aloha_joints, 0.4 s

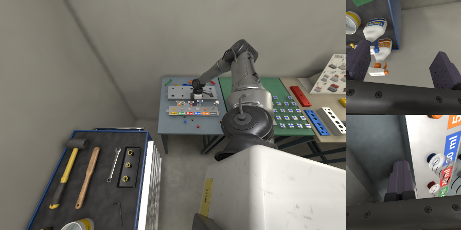R joints 54 89 -116 80 131 -46 -56, 184 -630 24, -12 35 -93, -29 88 37, 0. L joints 15 107 6 113 114 -103 25, 338 487 523, 0 0 -100, 0 100 0, 94. Torso joints 496. Base. Head -71 60. Camera 182 -63 769, 16 -48 -86, -95 -32 0
[0.270, 1.867, 0.107, 1.975, 1.996, -1.796, 0.429, 1.00, 0.939, 1.562, -2.025, 1.405, 2.288, -0.797, -0.985, 0.00, 0.496, 0.000, 0.000, 0.000, -1.241, 1.040]

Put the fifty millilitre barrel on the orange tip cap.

[0.270, 1.867, 0.107, 1.975, 1.996, -1.796, 0.429, 1.00, 0.957, 1.531, -1.994, 1.397, 2.248, -0.822, -0.918, 0.00, 0.496, 0.000, 0.000, 0.000, -1.239, 1.040]
